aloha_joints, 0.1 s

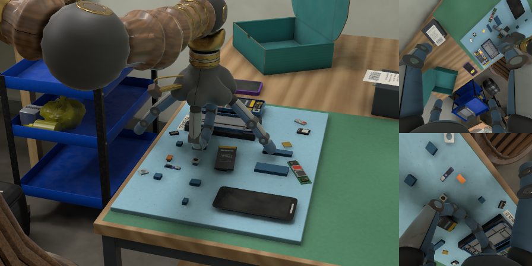R joints 23 79 -102 107 76 -82 -1, 573 27 22, 0 0 -100, 6 100 0, 5, tips 0 -13 163, 141 0 161, 0 12 163, -141 0 161. L joints -38 110 79 82 -108 -103 42, 738 284 449, 0 0 -100, 0 -100 0, 195, tips 0 110 179, 110 0 179, 0 -110 179, -110 0 179. Torso joints 339. Camera 794 -1040 629, -19 86 -47, 98 22 1
[-0.663, 1.918, 1.371, 1.424, -1.893, -1.805, 0.737, 1.00, 0.000, 0.110, 0.179, 0.110, 0.000, 0.179, 0.000, -0.110, 0.179, -0.110, 0.000, 0.179, 0.405, 1.383, -1.778, 1.870, 1.323, -1.431, -0.009, 0.03, 0.000, -0.013, 0.163, 0.141, 0.000, 0.161, 0.000, 0.012, 0.163, -0.141, 0.000, 0.161, 0.339]

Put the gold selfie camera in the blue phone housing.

[-0.663, 1.918, 1.371, 1.423, -1.893, -1.805, 0.737, 1.00, 0.000, 0.110, 0.179, 0.110, 0.000, 0.179, 0.000, -0.110, 0.179, -0.110, 0.000, 0.179, 0.395, 1.396, -1.764, 1.863, 1.343, -1.439, -0.064, 0.01, 0.000, -0.012, 0.162, 0.141, 0.000, 0.162, 0.000, 0.010, 0.162, -0.141, 0.000, 0.162, 0.339]
